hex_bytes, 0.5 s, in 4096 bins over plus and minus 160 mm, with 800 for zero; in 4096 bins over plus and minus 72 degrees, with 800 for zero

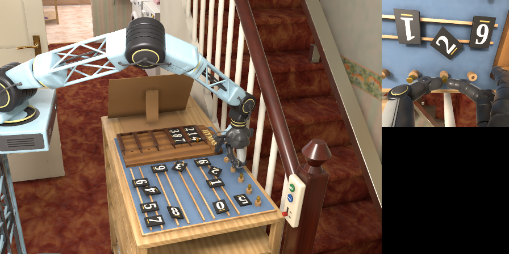R 198 894 1415, -1 100 5, -30 -5 95, 6, tips 0 -17 158, 30 110 168, 0 12 160, -30 109 169. Camera 936, 1 46 89, 100 -3 0

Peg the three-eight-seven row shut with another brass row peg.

8B8913658800800800FFF80080080080079683E8008008008007BC82A
